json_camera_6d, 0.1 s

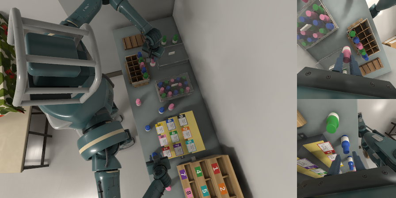R 36 306 1017, -11 -16 98, -96 26 -7, 37. L 25 -231 1085, 1 28 96, -87 -47 14, 20. Base. Camera 1973, 0 -28 -96
{"right": {"position": [0.036, 0.306, 1.017], "rotation": [0.240, 0.953, 0.182, -0.964, 0.256, -0.070], "gripper": 0.037}, "left": {"position": [0.025, -0.231, 1.085], "rotation": [-0.494, 0.837, -0.237, -0.869, -0.472, 0.144], "gripper": 0.020}, "base": [0.000, 0.000, 0.000]}

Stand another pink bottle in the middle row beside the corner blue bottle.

{"right": {"position": [0.036, 0.306, 1.017], "rotation": [0.240, 0.954, 0.182, -0.964, 0.256, -0.070], "gripper": 0.037}, "left": {"position": [-0.023, -0.265, 1.094], "rotation": [-0.494, 0.836, -0.239, -0.870, -0.473, 0.141], "gripper": 0.000}, "base": [0.000, 0.000, 0.000]}
